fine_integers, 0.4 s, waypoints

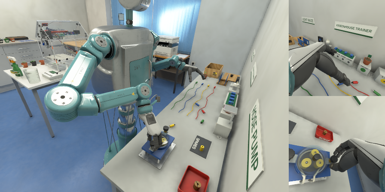R 390 -286 112, 1 0 -100, 83 -56 0, 32, tips 14 23 125, 23 71 125, 7 70 125. L 396 343 202, 66 -40 -63, -59 -80 -11, 96, tips 15 12 123, 21 -106 124, 4 -106 125. Base. Camera 572 -658 575, -46 74 -49, 83 55 4
39042,-28612,11213,27683,14797,74,3236,1436,2330,12458,2346,7119,12508,691,7013,12500,39560,34264,20235,25323,-9076,12572,9600,1514,1192,12311,2122,-10561,12426,410,-10614,12531,0,0,0

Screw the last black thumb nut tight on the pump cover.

39079,-28579,11213,25251,18665,82,3322,1452,2279,12456,2367,7210,12490,688,7070,12494,39563,34258,20230,25321,-9075,12571,9600,1512,1192,12311,2122,-10561,12426,410,-10614,12531,-3,3,0
